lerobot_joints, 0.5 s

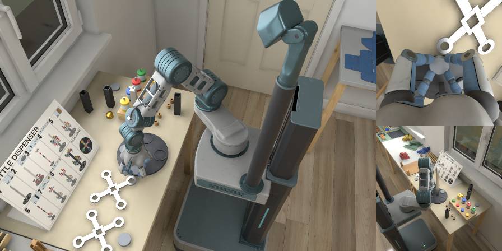R joints 41 -95 32 115 4 32 93, 408 169 53, 4 -3 -100, 76 -65 5, 40, tips 0 -29 156, 30 0 156, 0 30 156, -30 0 156. Torso joints 582. Base. Camera 11 819 1281, 16 -60 -78, -96 -29 2
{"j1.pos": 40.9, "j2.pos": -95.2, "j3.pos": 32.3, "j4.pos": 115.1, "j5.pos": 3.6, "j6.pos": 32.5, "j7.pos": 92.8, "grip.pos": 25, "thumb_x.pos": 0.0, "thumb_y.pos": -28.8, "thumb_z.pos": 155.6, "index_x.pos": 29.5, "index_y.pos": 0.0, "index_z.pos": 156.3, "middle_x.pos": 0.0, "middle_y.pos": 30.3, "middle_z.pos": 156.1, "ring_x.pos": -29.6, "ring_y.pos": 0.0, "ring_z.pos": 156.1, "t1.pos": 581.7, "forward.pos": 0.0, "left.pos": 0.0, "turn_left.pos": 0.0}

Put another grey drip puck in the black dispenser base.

{"j1.pos": 43.0, "j2.pos": -94.4, "j3.pos": 32.0, "j4.pos": 117.4, "j5.pos": 4.0, "j6.pos": 30.5, "j7.pos": 86.6, "grip.pos": 16, "thumb_x.pos": 0.0, "thumb_y.pos": -7.7, "thumb_z.pos": 145.6, "index_x.pos": -5.4, "index_y.pos": 0.0, "index_z.pos": 137.3, "middle_x.pos": 0.0, "middle_y.pos": -4.0, "middle_z.pos": 136.6, "ring_x.pos": 4.4, "ring_y.pos": 0.0, "ring_z.pos": 137.1, "t1.pos": 581.7, "forward.pos": -0.2, "left.pos": 0.0, "turn_left.pos": 0.0}
